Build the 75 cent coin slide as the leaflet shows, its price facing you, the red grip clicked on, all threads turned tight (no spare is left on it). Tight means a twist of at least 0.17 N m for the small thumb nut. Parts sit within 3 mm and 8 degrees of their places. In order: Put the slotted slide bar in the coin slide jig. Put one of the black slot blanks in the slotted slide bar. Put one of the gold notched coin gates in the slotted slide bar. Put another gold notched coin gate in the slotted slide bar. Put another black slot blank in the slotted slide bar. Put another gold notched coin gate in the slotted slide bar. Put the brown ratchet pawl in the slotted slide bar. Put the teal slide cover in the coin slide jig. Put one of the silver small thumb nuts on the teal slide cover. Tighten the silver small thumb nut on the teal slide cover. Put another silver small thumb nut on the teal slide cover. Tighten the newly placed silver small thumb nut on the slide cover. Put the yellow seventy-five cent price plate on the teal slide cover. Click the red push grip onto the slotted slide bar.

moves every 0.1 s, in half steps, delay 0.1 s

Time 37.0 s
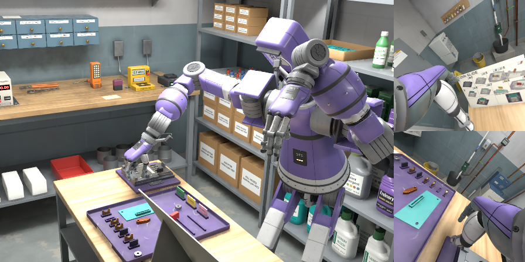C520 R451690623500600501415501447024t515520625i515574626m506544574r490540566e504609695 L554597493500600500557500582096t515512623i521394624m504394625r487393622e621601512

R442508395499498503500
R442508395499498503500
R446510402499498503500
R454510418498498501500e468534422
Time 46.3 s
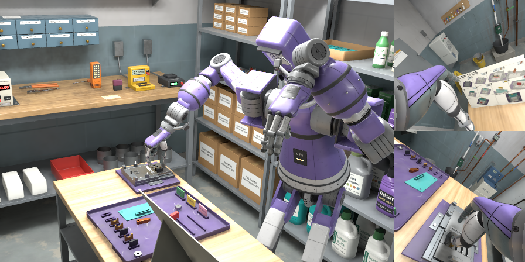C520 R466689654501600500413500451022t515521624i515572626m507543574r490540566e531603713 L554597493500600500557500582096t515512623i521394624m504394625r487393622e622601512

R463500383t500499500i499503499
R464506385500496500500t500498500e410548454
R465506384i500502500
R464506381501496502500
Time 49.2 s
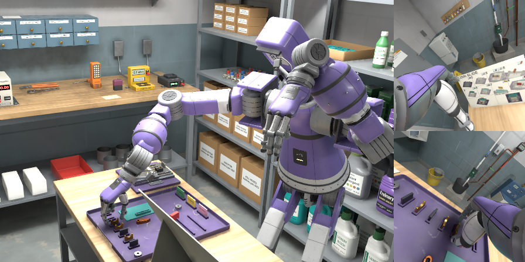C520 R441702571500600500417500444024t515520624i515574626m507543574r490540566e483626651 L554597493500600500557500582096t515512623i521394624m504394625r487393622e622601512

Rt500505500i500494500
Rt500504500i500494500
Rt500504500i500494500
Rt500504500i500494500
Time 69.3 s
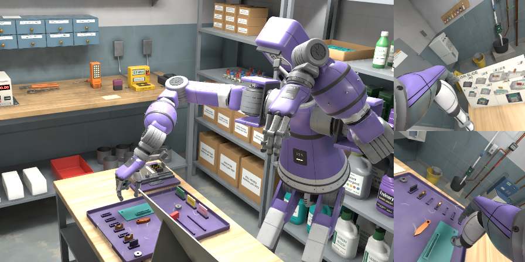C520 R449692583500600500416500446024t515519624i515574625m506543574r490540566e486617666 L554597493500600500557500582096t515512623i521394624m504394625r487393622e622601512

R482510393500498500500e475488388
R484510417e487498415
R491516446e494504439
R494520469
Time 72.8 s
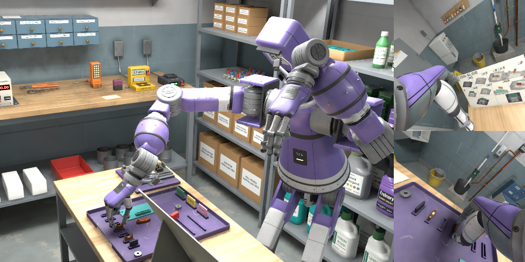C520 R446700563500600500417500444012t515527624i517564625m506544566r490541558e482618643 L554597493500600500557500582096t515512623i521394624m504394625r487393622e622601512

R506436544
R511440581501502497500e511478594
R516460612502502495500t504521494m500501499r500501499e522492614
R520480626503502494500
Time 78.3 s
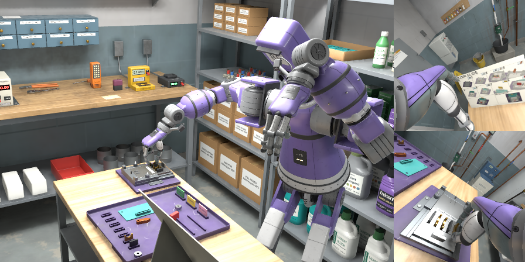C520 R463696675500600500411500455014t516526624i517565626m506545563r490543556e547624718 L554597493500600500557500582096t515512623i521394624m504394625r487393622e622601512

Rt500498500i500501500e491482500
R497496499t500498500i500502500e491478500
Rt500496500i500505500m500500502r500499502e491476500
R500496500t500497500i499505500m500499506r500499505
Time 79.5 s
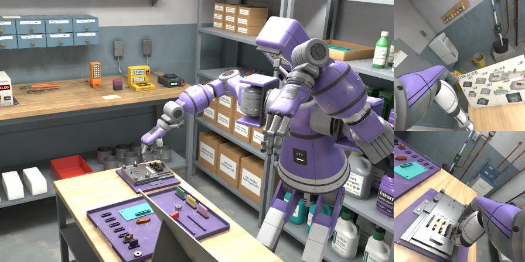C520 R462690672500600500413500451021t515522624i515572626m507544573r490540566e544617718 L554597493500600500557500582096t515512623i521394624m504394625r487393622e622601512

R498492377497446499500e429506480
R501502374499444498500t500503500i500496500e418510472
R502506375500446500500i500495499
R503506373498444501500t500510498i501489497m500500498r500500498
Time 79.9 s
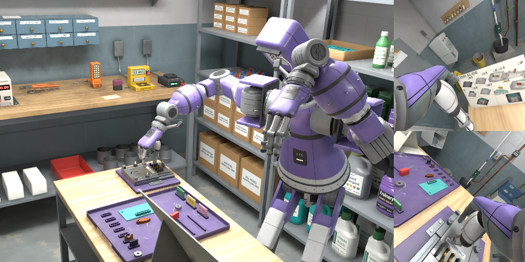C520 R462688651500600500433500426020t515522624i515571626m507543574r490540566e532618714 L554597493500600500557500582096t515512623i521394624m504394625r487393622e622601512

R502508375497444499500t500501500i500498500m499500500r500499500
R501508374499444498500t500505499i500495499m500500499r500500499
R499508375500444500500t500498501i500504501m500500501r500500501
R501508374500444500500i500503501
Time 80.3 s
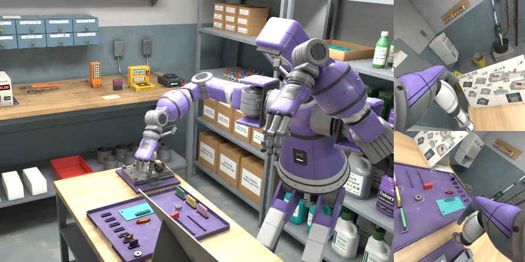C520 R463690625501600500468500405011t515528624i515564625m506543573r490540565e512619703 L554597493500600500557500582096t515512623i521394624m504394625r487393622e622601512

R501506374498444501500
R501506374498444501500
R502510375500446500500
R501514383500450500500e438488367
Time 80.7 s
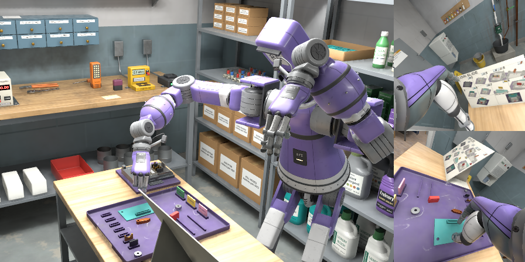C520 R463691598501600500508500400014t515526624i515567626m506543574r490540566e493619682 L554597493500600500557500582096t515512623i521394624m504394625r487393622e622601512

R501518403498458501500
R499522428498468501500
R502532462500482500500
R500532484
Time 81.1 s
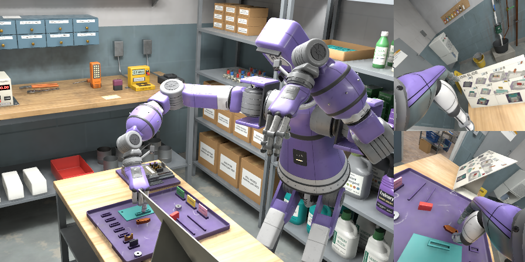C520 R463696577501600500540500408014t515526624i515567626m506543574r490540566e483619655 L554597493500600500557500582096t515512623i521394624m504394625r487393622e622601512

R499522498
hold
hold
hold
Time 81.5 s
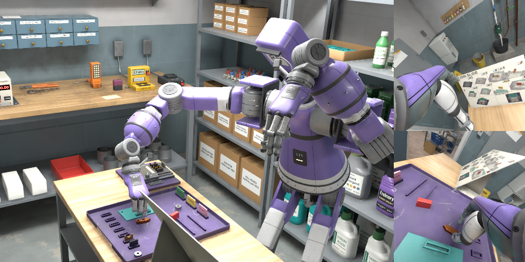C520 R463699576501600500541500409014t515526624i515567626m506543574r490540566e483620654 L554597493500600500557500582096t515512623i521394624m504394625r487393622e622601512

hold
R503514501498498501500
R503528501
R503532501498500501500
R500524500
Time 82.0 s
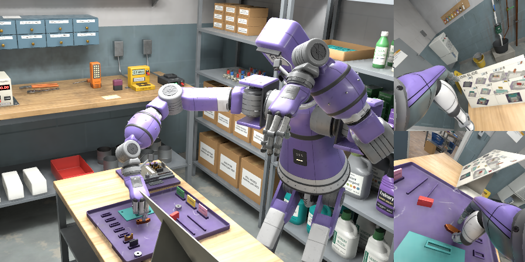C520 R463703576500600499541499409014t515526624i515567626m506543574r490540566e483622653 L554597493500600500557500582096t515512623i521394624m504394625r487393622e622601512

R500512500
hold
hold
Rt500504500i500496500
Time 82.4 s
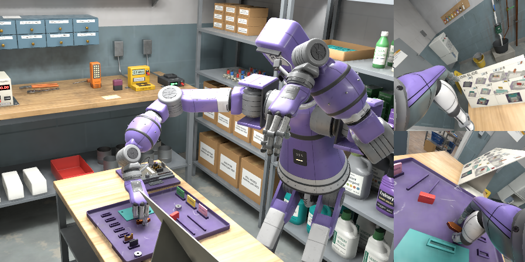C520 R463705576500600499541499409014t515526624i515567626m506543574r490540566e483622653 L554597493500600500557500582096t515512623i521394624m504394625r487393622e622601512

Rt500506500i500494500
Ri500493500
Rt500505500i501493500
Rt500505500i501493500
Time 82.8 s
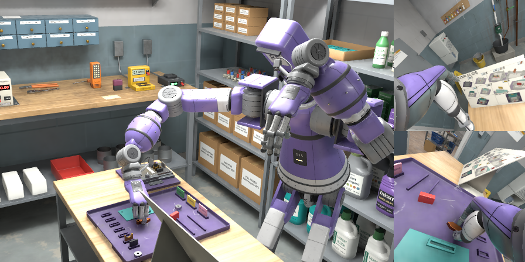C520 R463705576500600499541499409004t515532625i516560626m506543574r490540566e483622653 L554597493500600500557500582096t515512623i521394624m504394625r487393622e622601512

Rt500505500
Rt500504499i500494498
Rt500508497i501490496m500500498r500500498
Rt501512496i502487495m500500497r500500497
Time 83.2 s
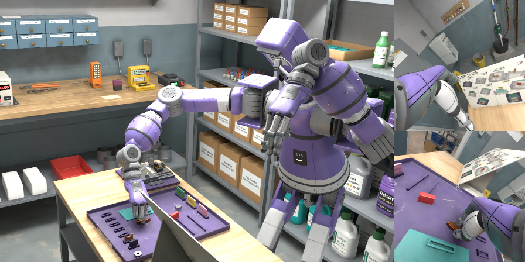C520 R463705576500600499541499409003t515533625i516558626m506543574r490540566e483622653 L554597493500600500557500582096t515512623i521394624m504394625r487393622e622601512

Rt501512496m500500497r500500497
Ri502489496m500500497r500500497
R500500500m500500497r500500497
Rm500500497r500500497
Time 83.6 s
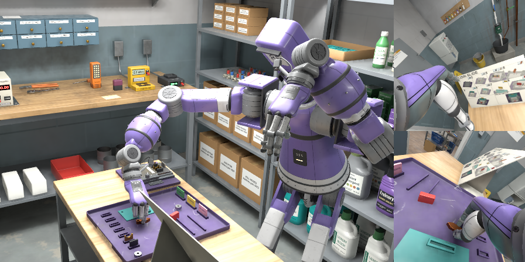C520 R463705576500600499541499409002t515534624i516557626m506544570r490540562e483622653 L554597493500600500557500582096t515512623i521394624m504394625r487393622e622601512

R500498500
R500484500m500500497r500501497
R499466503
R495444524
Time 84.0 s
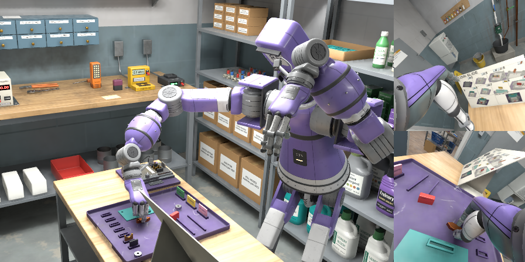C520 R463703576500600499541499409002t515534624i516558626m507544567r490541558e483622653 L554597493500600500557500582096t515512623i521394624m504394625r487393622e622601512

R488436552500498500500m500500497r500501498
R481446586500496500500e516480571
R476466609502494499500
R474482622502494499500t502511496m500501499r500501499
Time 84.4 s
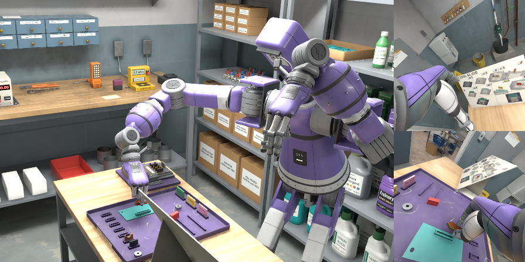C520 R460691592500600499543499410002t515534624i516558626m507544563r490542556e487618668 L554597493500600500557500582096t515512623i521394624m504394625r487393622e622601512

R474490626502494499500
R472490627500494500500
R472492623500494500500
R471492626502494499500
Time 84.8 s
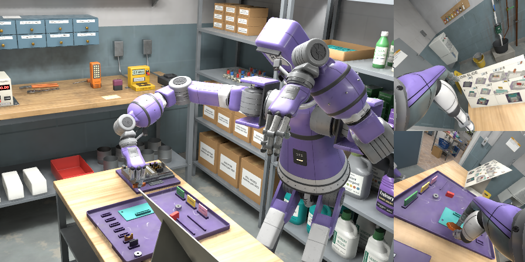C520 R455689615499600498546499411003t515534624i516557626m507545563r490543555e492619679 L554597493500600500557500582096t515512623i521394624m504394625r487393622e622601512

R472492623
R473492625502496499500
R475496617502494499500
R479504598502494499500
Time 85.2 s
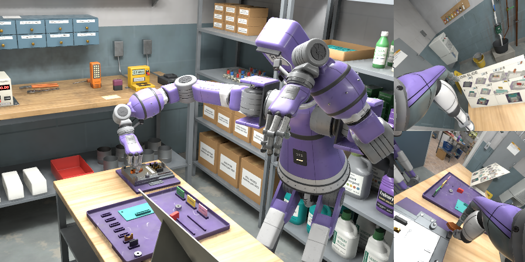C520 R449688643500600498550499413003t515534624i516557626m507545563r490543555e498619689 L554597493500600500557500582096t515512623i521394624m504394625r487393622e622601512

R482510579
R489520545
R495526519
R497520504
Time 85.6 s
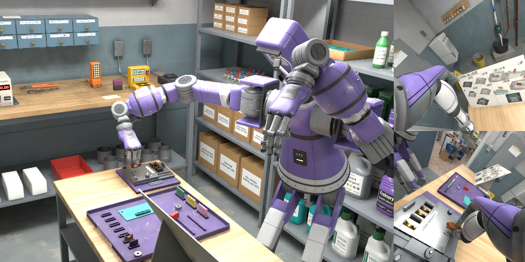C520 R447692654500600499551499414003t515534624i516557626m507545563r490543555e497619688 L554597493500600500557500582096t515512623i521394624m504394625r487393622e622601512

hold
hold
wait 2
R501506497501502502500
R500514496504504503500
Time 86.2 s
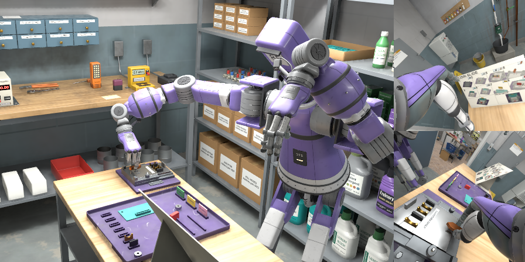C520 R446693654500600499551499414003t515534624i516557626m507545563r490543555e497619687 L554597493500600500557500582096t515512623i521394624m504394625r487393622e622601512

R501516497
R501512497
R500506500500502500500
hold
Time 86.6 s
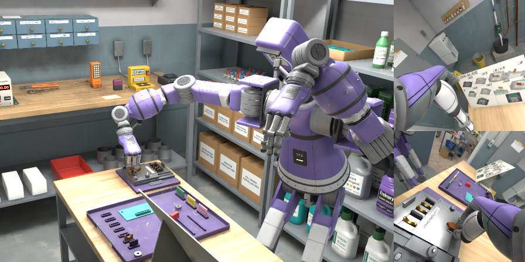C520 R446695654499600501550501413003t515534624i516557626m507545563r490543555e497620687 L554597493500600500557500582096t515512623i521394624m504394625r487393622e622601512

hold
R500500500
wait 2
R500502500
R500506500502498499500
R500506500502488499500
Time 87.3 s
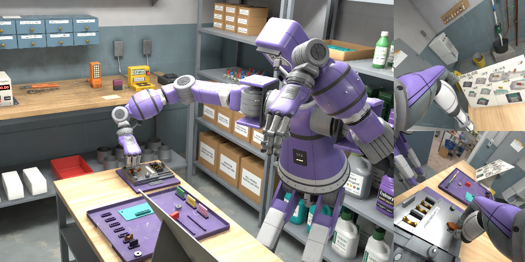C520 R446696654499600501549501413003t516534624i516557626m507545563r490543555e497620687 L554597493500600500557500582096t515512623i521394624m504394625r487393622e622601512

R500504500500482500500
R500502500500494500500
R500500500500514500500
R501500497500526500500
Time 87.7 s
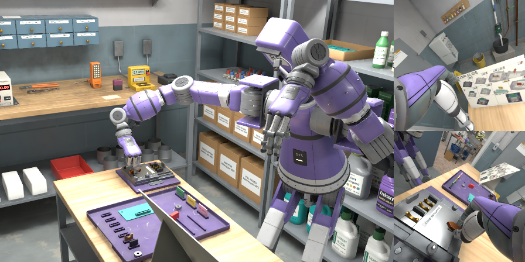C520 R446697654500600501554501416003t516534624i516558626m507545563r490543555e496620685 L554597493500600500557500582096t515512623i521394624m504394625r487393622e622601512

R501500497500526500500
R502502499500508500500
R500502500500490500500
R500502500500486500500
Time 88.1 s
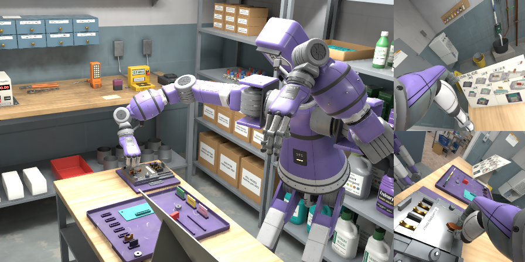C520 R447697654500600502544501410003t515533624i516557626m507545563r490543555e497620687 L554597494500600500557500582096t515512623i521394624m504394625r487393622e622601512

R500502500500492500500
R500502500500496500500
hold
hold
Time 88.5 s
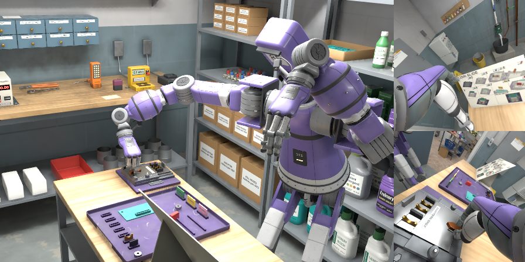C520 R446697654500600501549501413003t516533624i516557626m507545563r490543555e496620686 L554597493500600500557500582096t515512623i521394624m504394625r487393622e622601512

Rt501508498i501492497
Rt500503499i500497499
Rt500499500i500501500
Rt500499500
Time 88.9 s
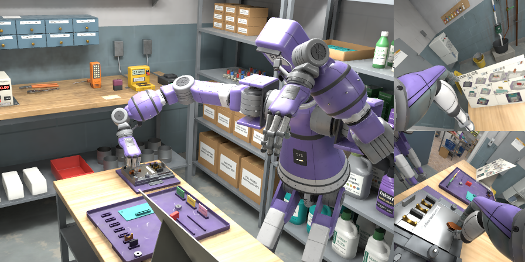C520 R446697654500600501549501413004t515532624i516558625m507545563r490543555e496620686 L554597493500600500557500582096t515512623i521394624m504394625r487393622e622601512

Rt500499500i500502500
Rt500498500i499503500
Rt500495500i499509500m500500502r500499502
Rt500494500i499511500m500500504r500499505
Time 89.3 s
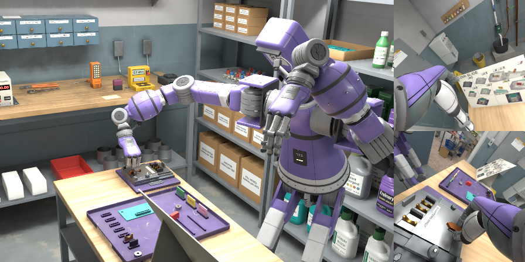C520 R446697654500600501549501413009t515529624i516561625m507545563r490543556e496620686 L554597493500600500557500582096t515512623i521394624m504394625r487393622e622601512

R500500500t500497500i499510500m500500505r500498508
Rt500501500i499507500m500497505r500498506
R500498500t500501500m500498505r500499505
R500490500i500501500m499501504
